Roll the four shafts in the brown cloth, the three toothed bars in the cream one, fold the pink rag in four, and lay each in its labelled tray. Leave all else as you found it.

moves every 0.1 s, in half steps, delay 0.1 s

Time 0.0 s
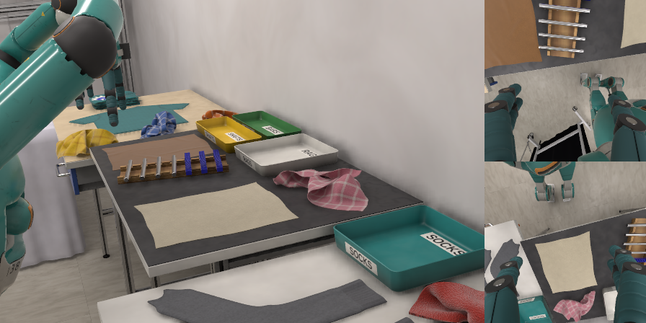C517 R432559548500600500484500599126t500425646i512574647m488574647e441520477 L395565623500600500516500401126t500575645i512426647m488426647e337543655

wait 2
B500503501
B500506501
B501508502
B501510502
B501513503
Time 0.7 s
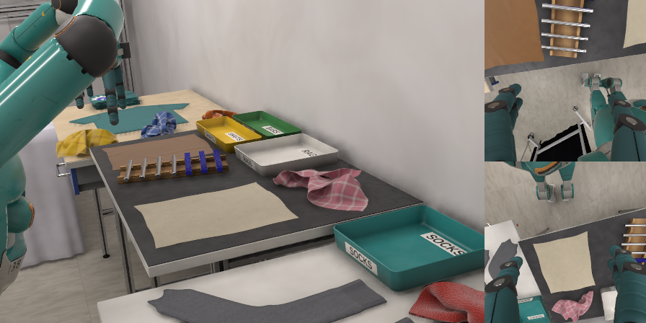C517 R431559551500600500483500599126t500425646i512574647m488574647e441520480 L394565626500600500517500401126t500575645i512426647m488426647e337543657

B500516504
B501519505
B501521505
B501523505
B501525506
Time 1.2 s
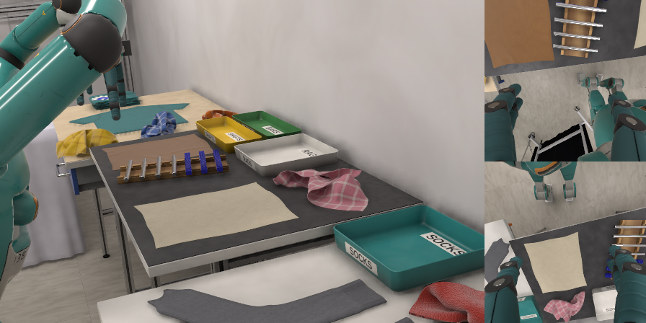C517 R430559562500600500482500598126t500425646i512574647m488574647e440520490 L391565636500600500518500402126t500575645i512426647m488426647e334543665

B501527506
B502529507
B502530507
B502532508
B501534508
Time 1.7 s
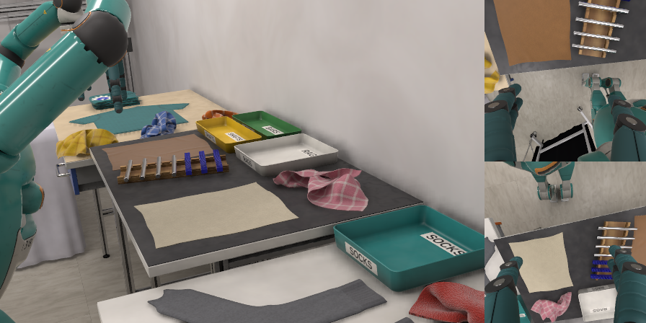C517 R427559579500600500479500598126t500425646i512574647m488574647e439520507 L387565652500600500521500402126t500575645i512426647m488426647e328543680

B501536508
B502537508
B502538509
B502539509
B502539509
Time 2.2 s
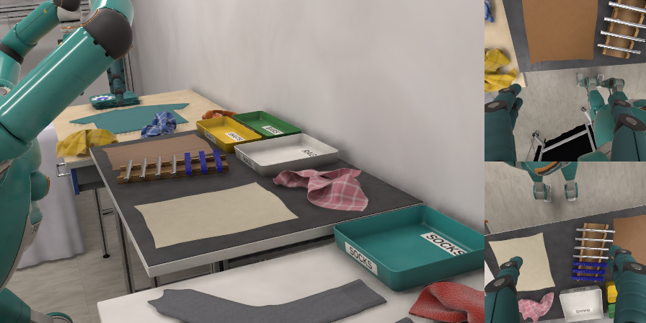C517 R422559601500600500476500597126t500425646i512574647m488574647e437520529 L380565673500600500524500403126t500575645i512426647m488426647e321543698

B502540510
B502540510
B502541510
B502541509
B501541509
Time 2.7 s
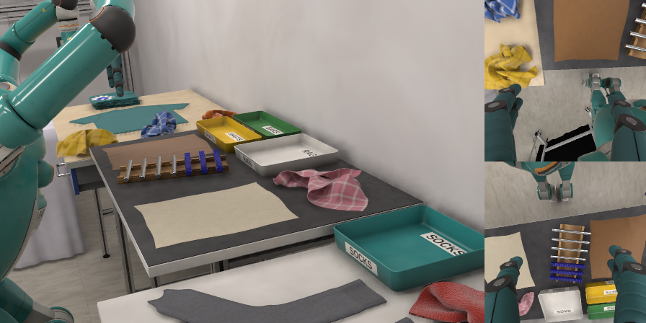C517 R417559626500600500473500596126t500425646i512574647m488574647e434520554 L372565696500600500527500404126t500575645i512426647m488426647e312543719

B501540509
B502539510
B502539510
B502538509
B502537508
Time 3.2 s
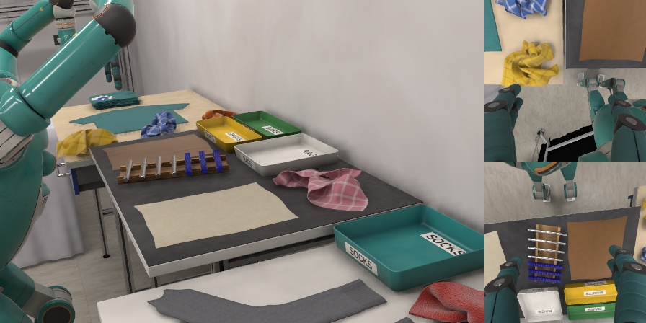C517 R410559649500600500469500595126t500425646i512574647m488574647e430520579 L363565718500600500531500405126t500575645i512426647m488426647e302543739

B502536508
B502535508
B501533508
B501532508
B501530507
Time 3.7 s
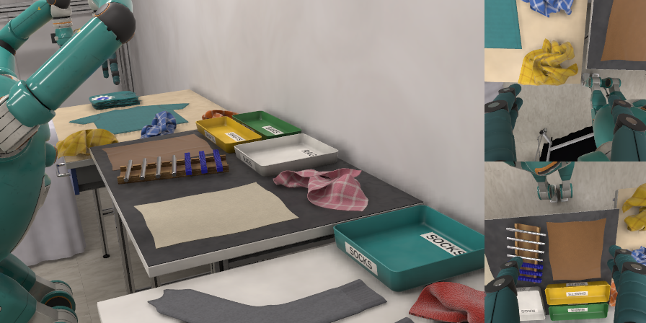C517 R404559670500600500467500594126t500425646i512574647m488574647e426520600 L354565737500600500533500406126t500575645i512426647m488426647e293543757

B502528507
B502526506
B501524506
B501522505
B501520505
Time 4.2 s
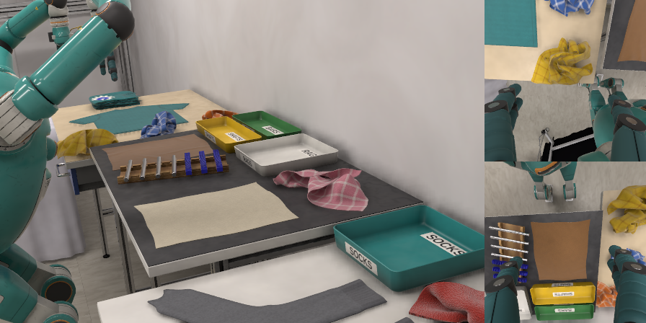C517 R399559686500600500464500593126t500425646i512574647m488574647e422520617 L347565752500600500536500407126t500575645i512426647m488426647e286543770

B501517504
B501514503
B501512502
B500509502
B500507502
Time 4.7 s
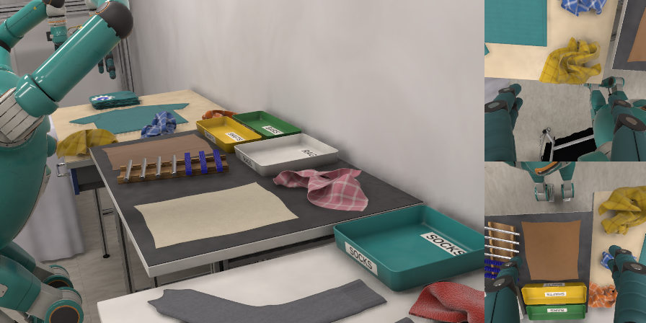C517 R396559694500600500463500593126t500425646i512574647m488574647e420520627 L344565760500600500537500407126t500575645i512426647m488426647e281543778

hold
hold
hold
hold
hold
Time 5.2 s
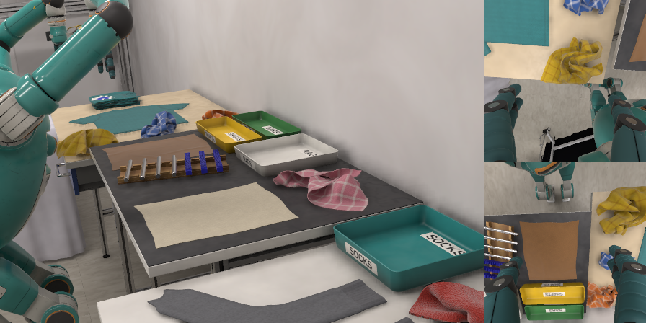C517 R395559696500600500463500593126t500425646i512574647m488574647e419520629 L343565761500600500537500407126t500575645i512426647m488426647e280543780

R500500498500498500500t500501500i500499500m500499500
R506500482500492500500t500509500i500491500m500491500
R513502465500484500500t500512500i500488500m500488500
R518506449500474500500t500511499i500489499m500489499
R520510441500468500500t500508499i500490499m500490499
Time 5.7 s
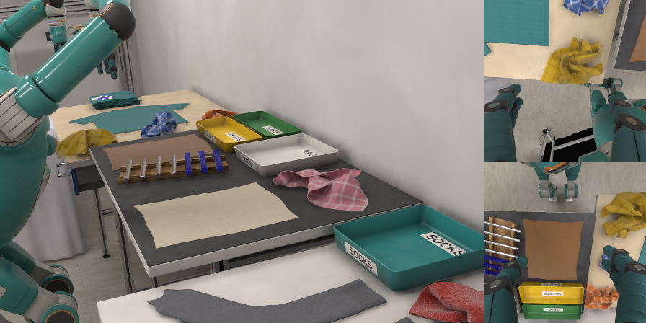C517 R397560691500600500455500589110t500435646i512563647m488563647e421521625 L343565761500600500537500407126t500575645i512426647m488426647e280543780

R521512436500468500500t500506500i500489500m500489500
R519516437498468500500t500506500i500488500m500488500e524520440
R519522437498466500500t500506500i500488500m500488500e522522440
R520526439498466500500t500507500i500488500m500488500e523528442
R520528441500466500500t500508500i500488500m500488500e521530443
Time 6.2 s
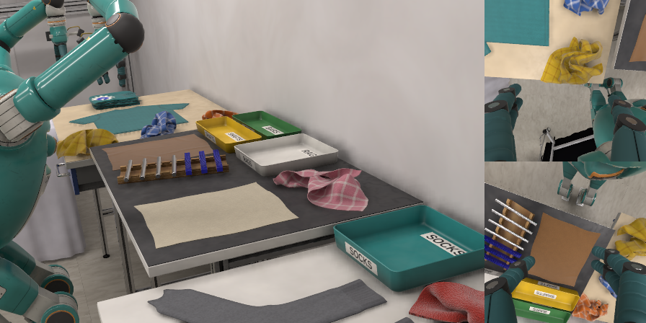C517 R402564674500600500430500571083t500446646i512546646m488546646e429527610 L343565761500600500537500407126t500575645i512426647m488426647e280543780

R518532441500466500500t500509500i500488500m500488500e516530441
R516534441498466500500t500509500i500488500m500488500
R517538443498468500500t500509500i500488500m500488500
R517540443500468500500t500509500i500488500m500488500
R517542443500466500500t500512500i500495500m500495500
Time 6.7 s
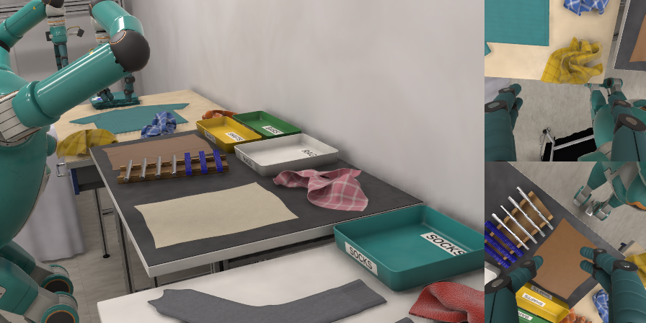C517 R407574658500600500412500547052t500459646i512528647m488528647e433536594 L343565761500600500537500407126t500575645i512426647m488426647e280542780

R517544445500466500500t500512500i500495500m500495500
R516544448498466500500t500512500i500497500m500497500
R514546448498466500500t500503499
R514548448500468500500t500511496i500489497m500489497e486530433
R514550448500470500500t500503500i500499500m500499500e479524429
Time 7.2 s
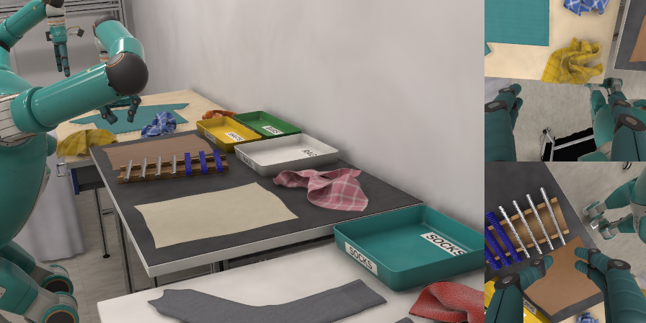C517 R411586644500600500401500517031t500473645i512521647m488521647e434546578 L343565761500600500537500407126t500575645i512426647m488426647e280542780

R514554448500470500500t500511498i500493498m500493498
R514564450500472500500t500499502i500504501m500504501
R513568454500474498500t500499501
R509558463500480498500
R505540476500488500500
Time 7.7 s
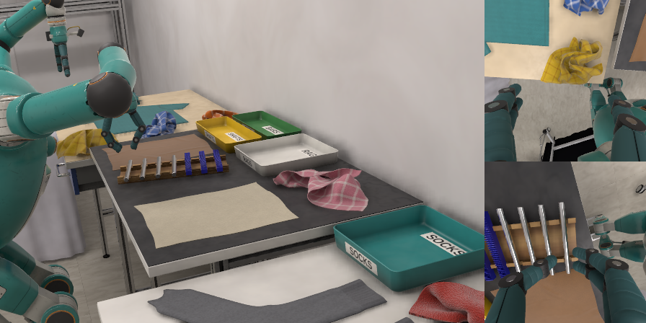C517 R415602631500600500400500491023t500478645i512519646m488519646e427554560 L343565761500600500537500407126t500575645i512426647m488426647e280543780

R502520489
hold
hold
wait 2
R500502500t500502500i500499500m500499500
R500508500t500509497i500493498m500493498
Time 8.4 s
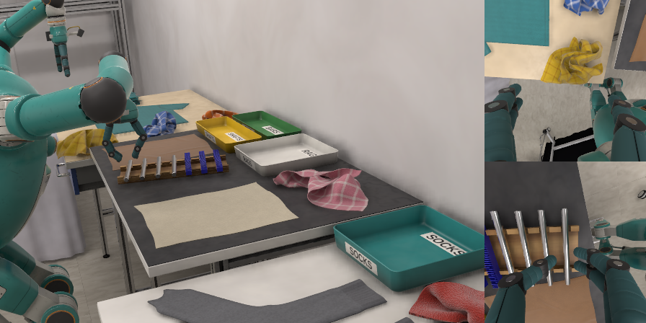C517 R415606628500600500401500488025t500478645i512520646m488520646e425555555 L343565761500600500537500407126t500575645i512426647m488426647e280543780

R500512502t500503499i500497499m500497499
R500512502t500499501i500501501m500501501
R500512500i500502501m500502501
R500512500i500502501m500502501
R500510500
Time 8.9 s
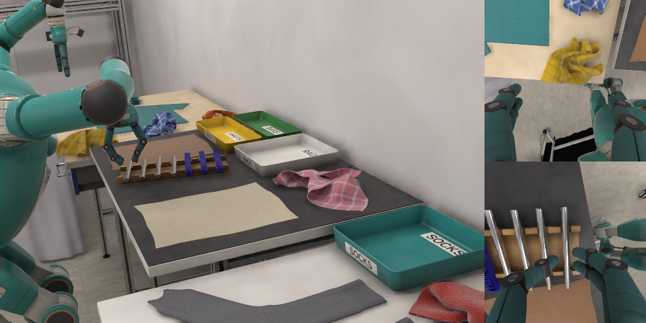C517 R415609629500600500401500488020t500481645i512518646m488518646e425556556 L343565761500600500537500407126t500575645i512426647m488426647e280543780

R498510500500498500500
R498512500
R500512502
R500512502
R500512500
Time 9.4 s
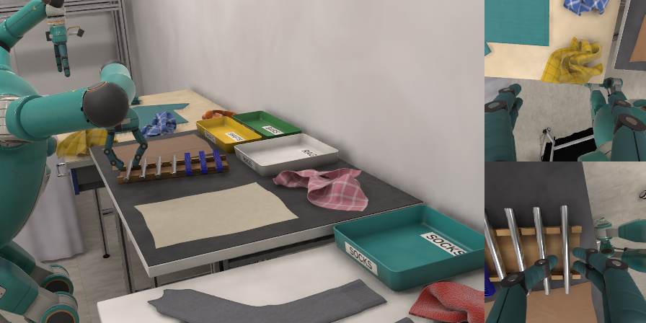C517 R415612629500600500401500487021t500480645i512519646m488519646e425558556 L343565761500600500537500407126t500575645i512426647m488426647e280543780

R500512500
R500510500
R500512500
R500512500
R498510500
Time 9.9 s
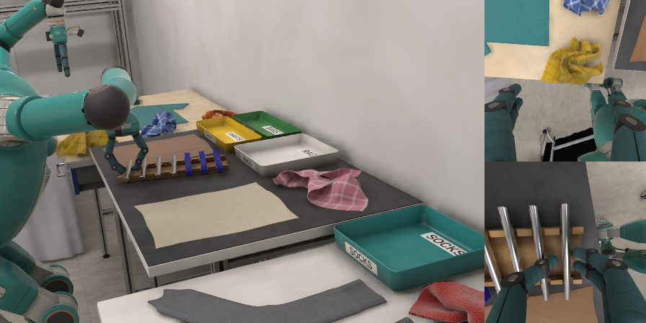C517 R415615629500600500401500487021t500480645i512519646m488519646e426559556 L343565761500600500537500407126t500575645i512426647m488426647e280543780

R498506500
hold
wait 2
Rt500505500i500495500m500495500
hold
Rt500505500i500495500m500495500
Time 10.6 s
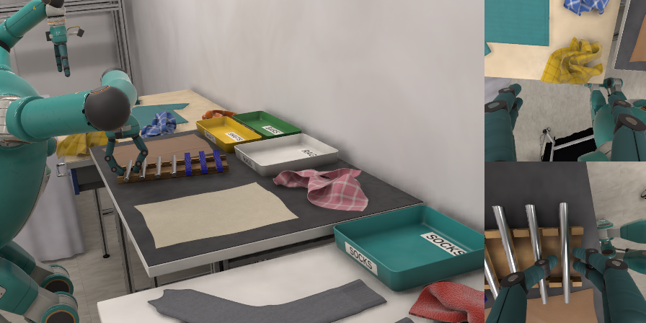C517 R415616629500600500401500487020t500481645i512518646m488518646e426560556 L343565761500600500537500407126t500575645i512426647m488426647e280543780

Rt500505500i500495500m500495500
Rt500505500i500495500m500495500
Rt500501500i500495500m500495500
Rt500504498i500497499m500497499
Rt500512494i500492496m500492496
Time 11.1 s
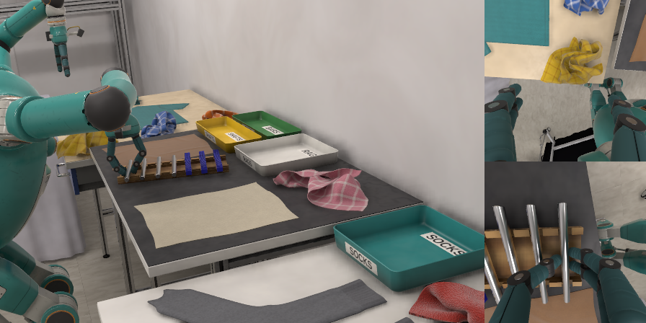C517 R415616629500600500401500487009t500486646i512512647m488512647e426560556 L343565761500600500537500407126t500575645i512426647m488426647e280543780

Rt500519491i500488494m500488494
Rt500519491i500487494m500487494
Rt500519491i500486494m500486494
hold
Rt500518491
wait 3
R502478502
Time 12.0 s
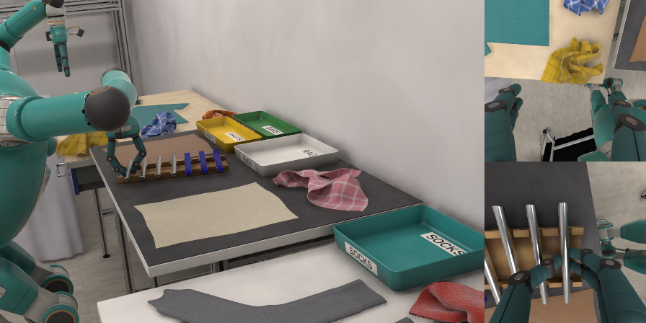C517 R415616629500600500401500487006t500488645i512511646m488511646e426560556 L343565761500600500537500407126t500575645i512426647m488426647e280543780

R503456505
R506454519500498500500
R512462536500496500500e525492542
R523470559500492500500e538500566
R529476580500492500500e545504587
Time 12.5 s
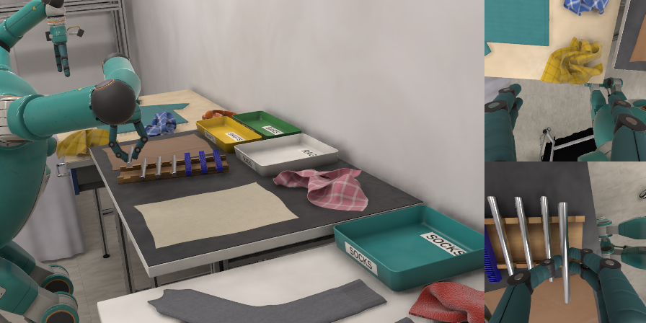C517 R417607635500600500401500485006t500488645i512511646m488511646e429558560 L343565761500600500537500407126t500575645i512426647m488426647e280543780

R533484591500492500500e544506601
R536490593500492500500e537510597
R535494589500492498500e529506590
R534498585500492498500
R536504582500492500500
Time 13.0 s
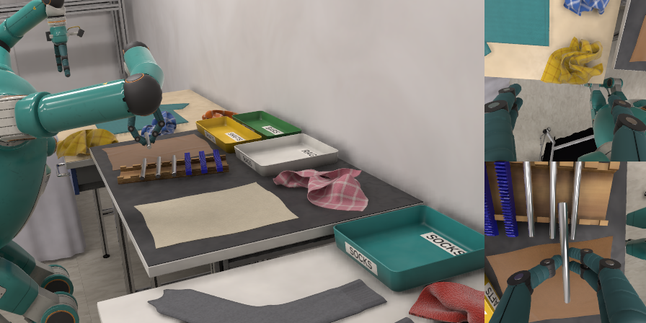C517 R426603658500600499403500477006t500488645i512511646m488511646e439559585 L343565761500600500537500407126t500575645i512426647m488426647e280543780

R540508584502492500500
R540510584502492498500
R540512582502492498500
R536516576500492500500
R535522568500494500500
